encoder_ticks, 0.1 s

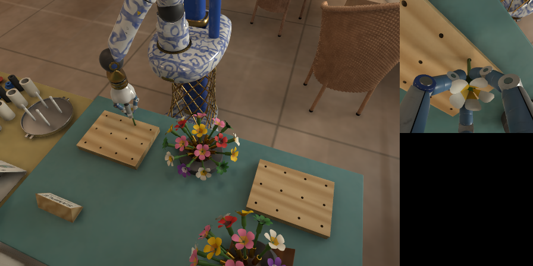R joints -33 38 -44 121 -134 -38 34, 451 -27 106, 2 0 -100, -22 98 0, 8, tips 0 -9 145, 12 7 146, -12 6 146. Torso joints 566. Base. Camera 967 478 867, -55 -22 -81, -35 94 -1
1675,2481,1542,3427,518,1619,2436,8,0,-9,145,12,7,146,-12,6,146,566,0,0,2048

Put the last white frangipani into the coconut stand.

1594,2434,1470,3436,453,1608,2493,0,0,-6,144,2,3,141,-1,3,141,566,0,0,2048
